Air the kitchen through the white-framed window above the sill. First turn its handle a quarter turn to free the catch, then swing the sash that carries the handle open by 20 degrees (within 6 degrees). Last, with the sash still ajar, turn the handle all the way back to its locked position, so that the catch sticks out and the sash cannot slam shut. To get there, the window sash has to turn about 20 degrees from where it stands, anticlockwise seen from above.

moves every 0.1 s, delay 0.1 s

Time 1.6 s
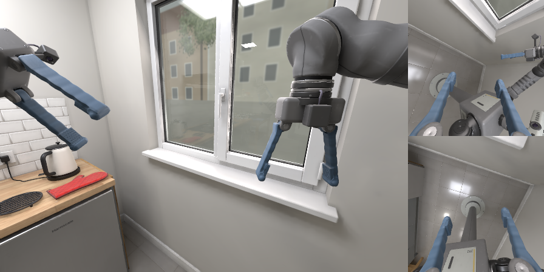C515 R549545321500600500599500487124e612508274 L448517318569571514570439463097e367512248

L502511517515499477496e473548488
L503511518515499477500e474552492
L503511520516498478497e476555495
L504511521516497478500e479558499
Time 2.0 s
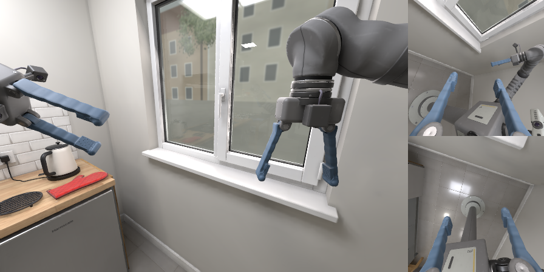C515 R549545321500600500599500487124e612508274 L449520323584549524554430453090e358526244

L506512523517496479496e482557501
L508511524517495479500e487549499
L511511527517494480497e491536497
L512512529517493480500e495526498
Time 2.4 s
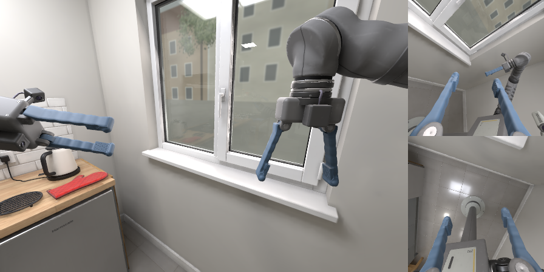C515 R549545321500600500599500487124e612508274 L450523329591527532541429444086e352543244

L513513533518491481496
L513513537518490482500
L515512540518489484497
L518511543518488485500
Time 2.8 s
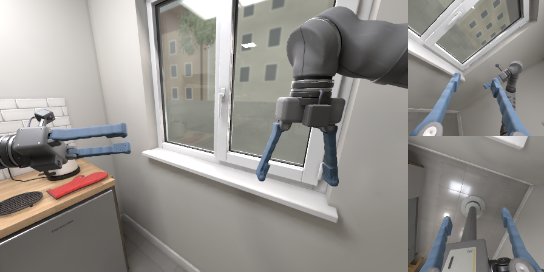C515 R549545321500600500599500487124e612508274 L455527339590498543530434432076e351552245

L521511546517487487497
L525511549516486490500
L528512552515485493496
L531511556514484496500
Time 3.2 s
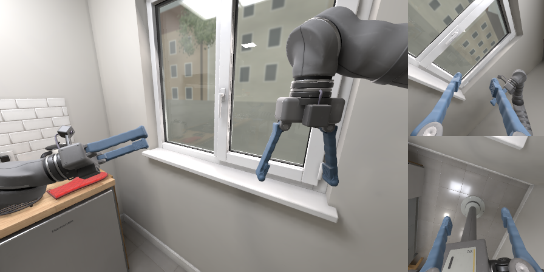C515 R549545321500600500599500487124e612508274 L460529351584479550530441425073e352562257

L532509560513482498497
L534506564513481500500e551571576
L537503565512481502496e558561574
L539501566510481505500e562545569
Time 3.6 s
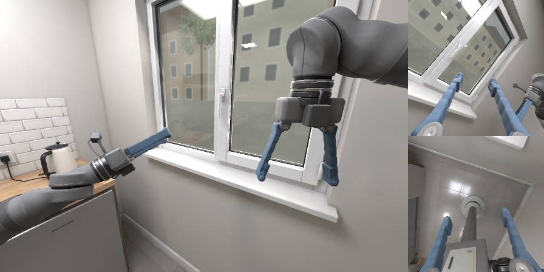C515 R549545321500600500599500487124e612508274 L471532371573467560543453423063e361582279

L540499565508481507497e562528564
L541498564507481510500e561513559
L541497564506481512497
L540495564504482513500
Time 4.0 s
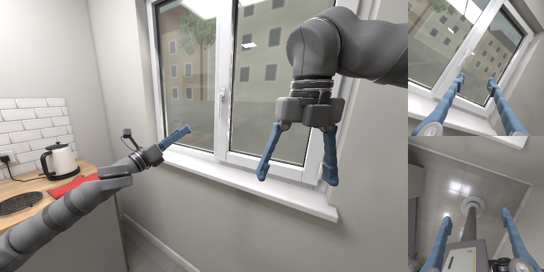C515 R549545321500600500599500487124e612508274 L482533388564466569558462428059e379593300

L540494563503482515496
L539493562501482516500
L539492561501483517500
L538492560499483518500e557460536
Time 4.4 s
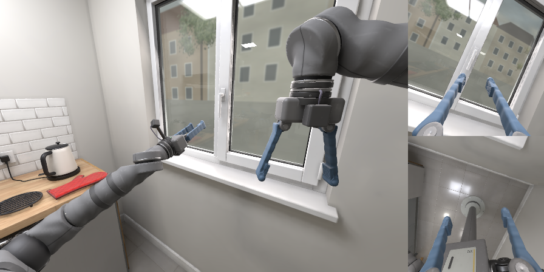C515 R549545321500600500599500487124e612508274 L496532409554473580576476440052e397589314

L537491559499483518500e558456532
L535491556498484518500
L531491551497485517500
L524492540497488514500
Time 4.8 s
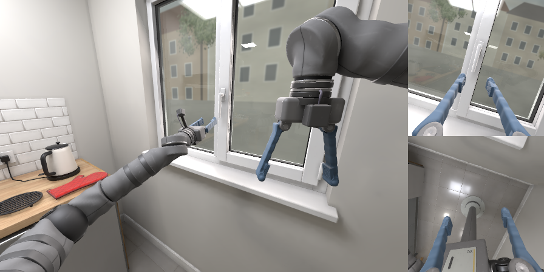C515 R549545321500600500599500487124e612508274 L506530424546482587587489452052e415578325

L516493529498491510500
L508495517
hold
hold
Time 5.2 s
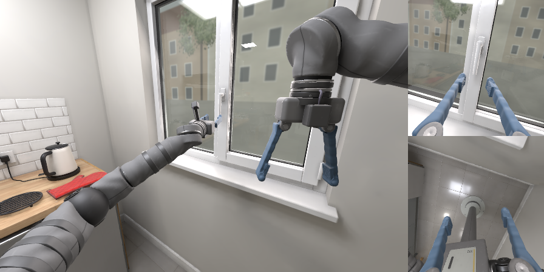C515 R549545321500600500599500487124e612508274 L513528435538489592592500461052e427568329

hold
hold
L502499508
L506499516501501499500
L510500529504502498500
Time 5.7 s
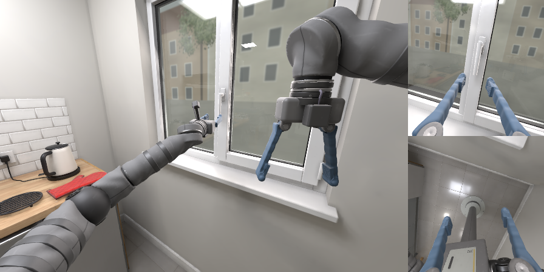C515 R549545321500600500599500487124e612508274 L513528436537490592593500462052e428568329

L513502539506504497500
L515501544506504497500
L517499545505503498500
L517497541
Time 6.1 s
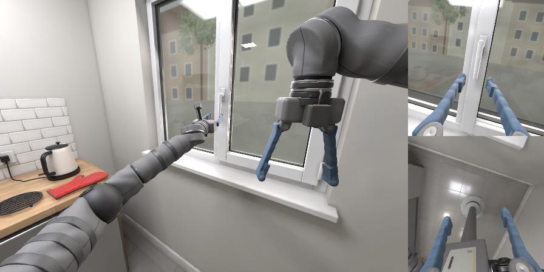C515 R549545321500600500599500487124e612508274 L516528444539486591592500460052e437566330

L516497535502501500479
L512497526
L508496518
hold
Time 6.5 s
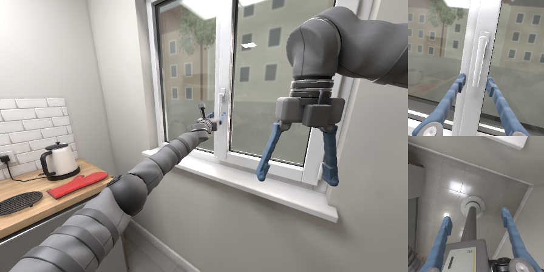C515 R549545321500600500599500487124e612508274 L522527458542482589591500458052e455558328

hold
hold
L499499501500499500469
hold
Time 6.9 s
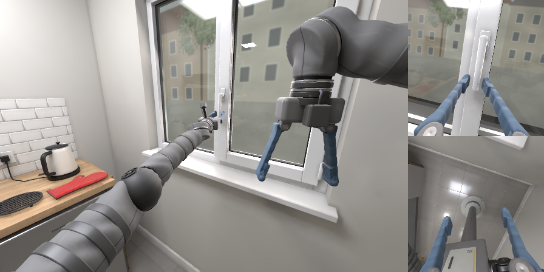C515 R549545321500600500599500487124e612508274 L523526460542482589591500458031e464553326

hold
hold
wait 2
L504499497496501495500
L509499494493503490500
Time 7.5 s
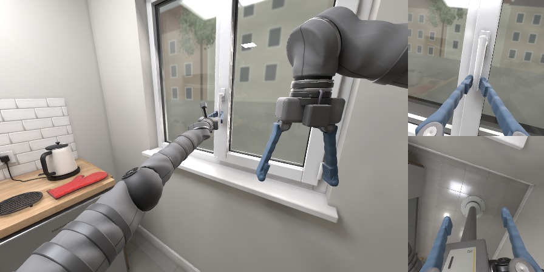C515 R549545321500600500599500487124e612508274 L523526460541482589591500458016e464553326

L517497488489506485500
L526495483487509481500
L533491479486511477500
L539488475486512475500
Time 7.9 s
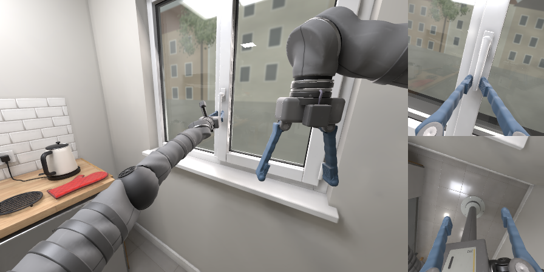C515 R549545321500600500599500487124e612508274 L524526459541484590590492457017e461553326

L539484475486511474500
R501500499 L538481476487511474500
L536478478487510474500
R501500499 L534475479488510473500
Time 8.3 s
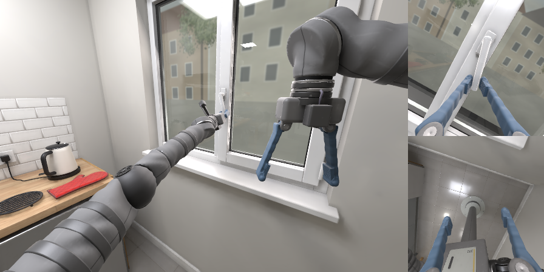C515 R549545321500600500599500487124e613508273 L530525455545488589580462454018e460552327

L531473480489510473500e512491496
L529471481490509472500e513491496
L526469483490508472500e514491495
L524468484490508472500
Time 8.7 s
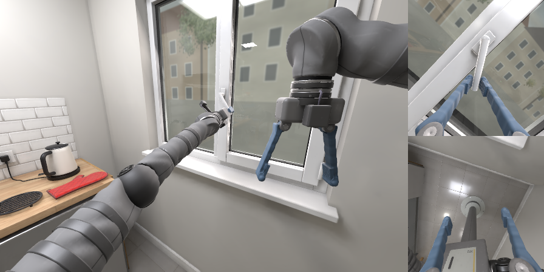C515 R549545321500600500599500487124e612508274 L536521451548489587565438456016e462551326

L521466485490507472500
R501500499 L519465487490507472500
L517464488491506472500
L514463489491506471500
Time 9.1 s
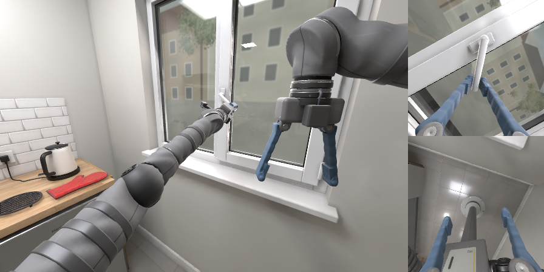C515 R549545321500600500599500487124e612508274 L540517449549487586547421460016e466550325

L512462491491505471500
L510461491492505471500
L507460490492504472500
L504460488492504472500
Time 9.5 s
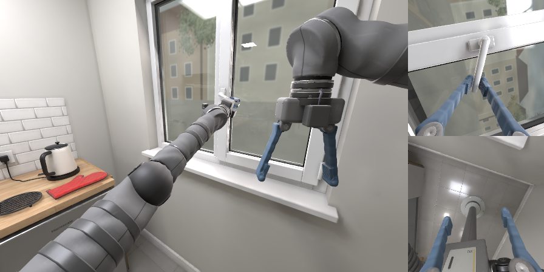C515 R549545321500600500599500487124e612508273 L543510448548483586520407470015e472547322

L502457488493503474500
L500462490494502477500e509488493
R500499499 L499469492496502482500e505492496
L499475492498501488500e499500500
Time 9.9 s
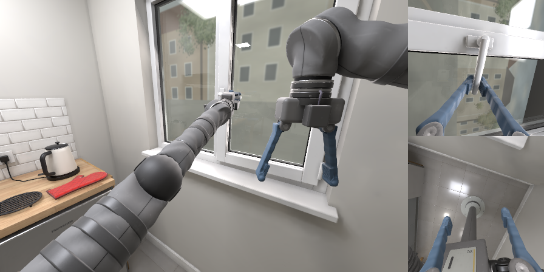C515 R549545321500600500599500487124e612508273 L544502446545479586494402479009e477541319

L499480494499501493500
Le499499500
Le499499500
L499483494e495505503
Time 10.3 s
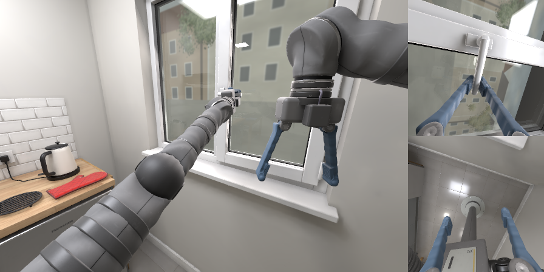C515 R549545321500600500599500487124e612508273 L544500446544477587486403481009e478540318

Le494508505
Le493509506
Le492510507
Le492510507
Le491512508
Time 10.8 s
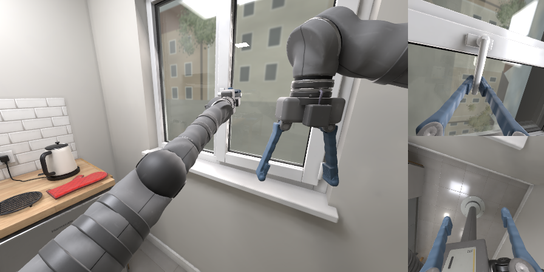C515 R549545321500600500599500487124e612508273 L544500446544477587486403482009e479539317

L499483491500500498500e487521512
L497484487500498498500e482534517
L492487479499496500500
L489490470499495500500
L486493461498494502500
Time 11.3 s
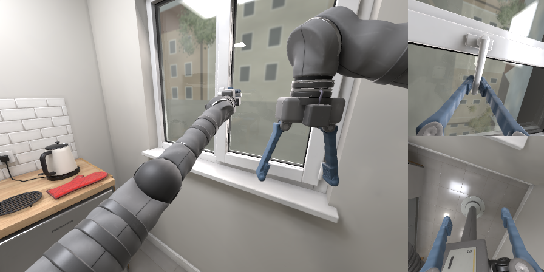C515 R549545321500600500599500487124e612508273 L543500444542479588487402483009e475547321

L484495454498493502500
L484496449496492503500
L485496447495491502500e503540498
L488496449495491502500e509531495
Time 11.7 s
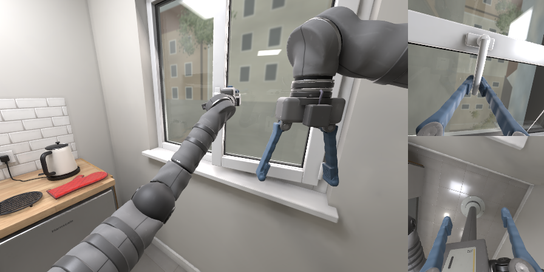C515 R549545321500600500599500487124e612508273 L538500433536483592492402485009e471564324

L491496453495491501500e513523494
L494496463495493501500e514515494
L496496473496495500500e512509494
L498500483498497504500e505508497
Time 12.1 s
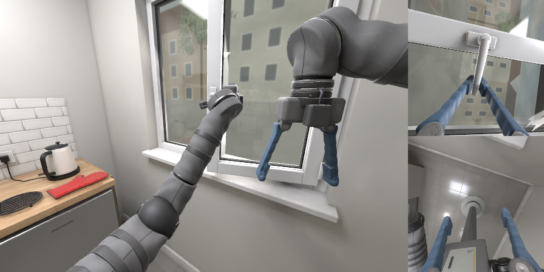C515 R549545321500600500599500487124e612508274 L534501418527488595496401489008e474573323

L499506491501498510500e495510501
L499515496503499517500e485514504
L497526499505499523500e476519506
L494536504505499528500e468523507
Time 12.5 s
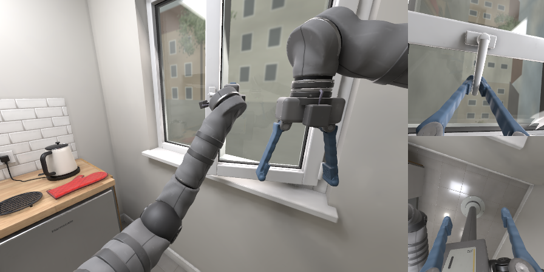C515 R549545321500600500599500487124e612508274 L533501414526489596501401488008e475574323

L489546508505499532500e462527508
L485549511504498532500e458526507
L480548512504498532500e456523507
L477544513504497531500e455518506
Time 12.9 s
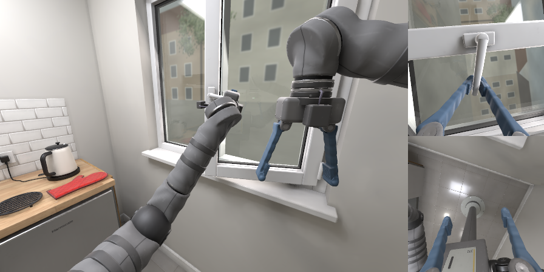C515 R549545321500600500599500487124e612508274 L532507413529488595525405480008e466579325

L475540514504497530500e455515505
L472537515504497530500e455511505
L470534515504497529500e455508504
L468531515504497529500e455505503
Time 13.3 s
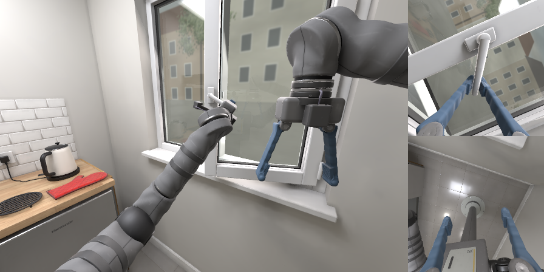C515 R549545321500600500599500487124e612508274 L529514414532490594552418474007e455581327

L466528515504497528500e454502502
L463525515505497528500e454500502
L461522515505496528500e454497501
L460519515505496528500e455495500
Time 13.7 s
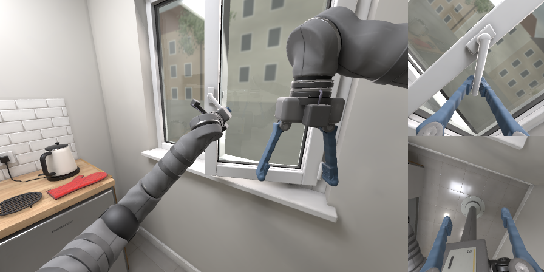C515 R549545321499600500599501487124e611508274 L524520415534493594572438469007e444580328

L458516514505496528500e456492499
L458513514505496527500e456490498
L456510514506496527500e457488497
L456507514506496526500e459487496
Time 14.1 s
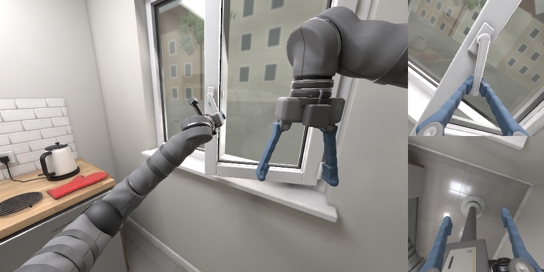C515 R549545321499600500599501487124e611508274 L518523417536496593586463466007e434577329

L457504514506497525500e462487495
L459502513505497522500e466488495
L462501511504497518500e470489495
L466500510503496514500e475492495
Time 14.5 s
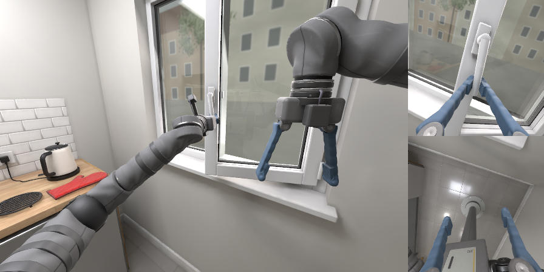C515 R549545321499600500599501487124e611508274 L512525419536499593593490464007e425572328

L469499509502496509500e480495496
L473499508501496506500e484498496
L474499508501496504500e486500497
Le487500497
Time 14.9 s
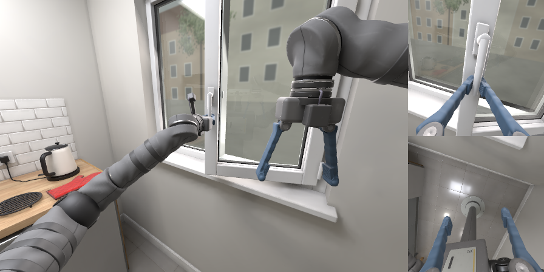C515 R549545321499600500599501487124e611508274 L509525419536501593593501464007e421570327

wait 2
L487503504500498501530
L497501501500500500538
L500500500
hold
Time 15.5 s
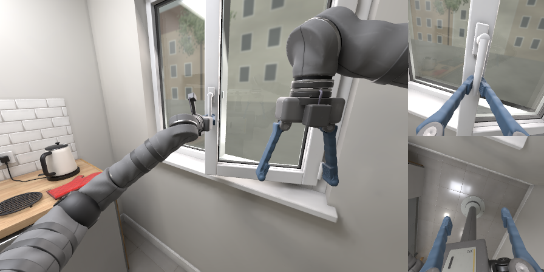C515 R549545321500600500599500487124e612508274 L509525419536501593593501464007e422570328

L498500500
R500500499
Le496497499
R499500500 L499505502
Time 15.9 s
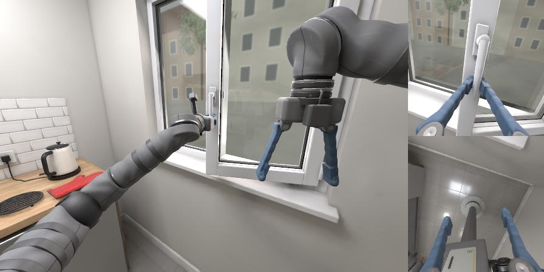C515 R549545321500600500599500487124e612508274 L510524419536500593593501464018e423570328

hold
L499503500500500500540
R500500500 L497502493500500500540
L494502483500500500540
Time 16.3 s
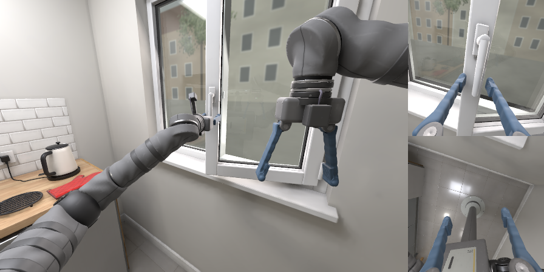C515 R549545321500600500599500487124e612508274 L510525419536501593593501464061e423569328

L487501465500500500539
L481500450
L476499438e466507490
L474499435
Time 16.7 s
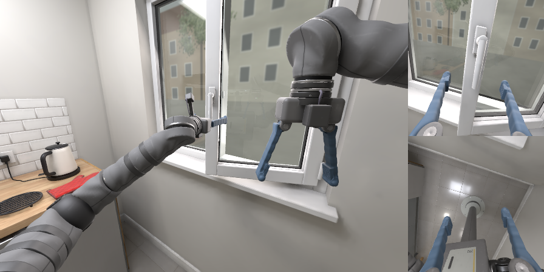C515 R549545321500600500599500487124e612508274 L507526411536501593593501464124e418572326

L478500443
L483500457
L490500473
hold
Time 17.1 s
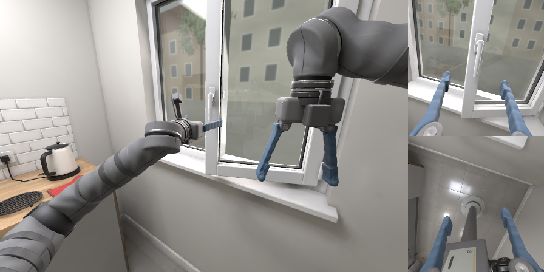C515 R549545321500600500599500487124e612508274 L500525394537500593593501463124e409573323

hold
hold
hold
hold
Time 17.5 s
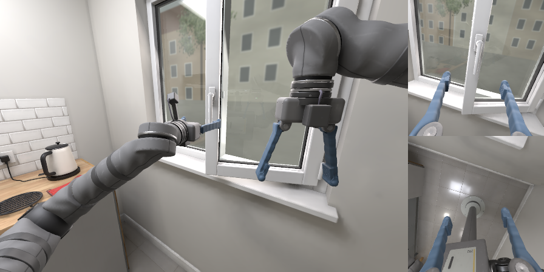C515 R549545321500600500599500487124e612508274 L499525390536501593593501464124e407574323

hold
hold
hold
hold
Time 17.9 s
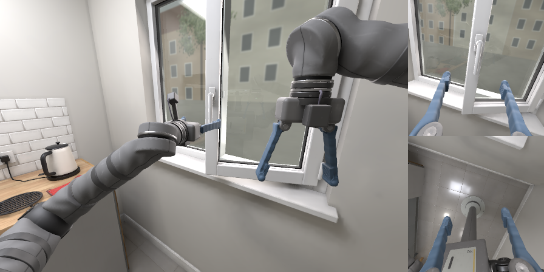C515 R549545321500600500599500487124e612508274 L499525390536501593593501464124e407574323

hold
hold
hold
hold
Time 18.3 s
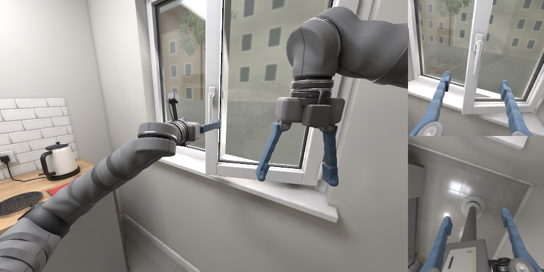C515 R549545321500600500599500487124e612508274 L499525390536501593593501464124e407573323

done
